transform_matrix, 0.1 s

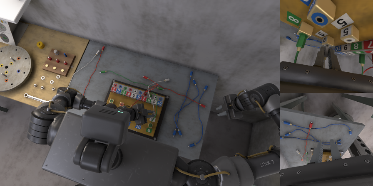R 412 -381 197, -13 28 -95, -91 -42 0, 21. L 316 -51 84, 38 -65 -66, 87 50 0, 13. Base. Camera 83 -101 1238, 27 13 -95, 32 -95 -4
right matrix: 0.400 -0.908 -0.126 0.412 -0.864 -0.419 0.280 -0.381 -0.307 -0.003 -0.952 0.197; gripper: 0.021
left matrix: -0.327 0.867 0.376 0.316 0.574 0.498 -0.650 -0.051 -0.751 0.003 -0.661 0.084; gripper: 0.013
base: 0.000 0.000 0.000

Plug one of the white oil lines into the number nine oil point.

right matrix: 0.400 -0.908 -0.127 0.412 -0.864 -0.419 0.280 -0.381 -0.308 -0.002 -0.952 0.196
left matrix: -0.331 0.866 0.374 0.316 0.584 0.499 -0.641 -0.051 -0.742 0.006 -0.671 0.075; gripper: 0.000
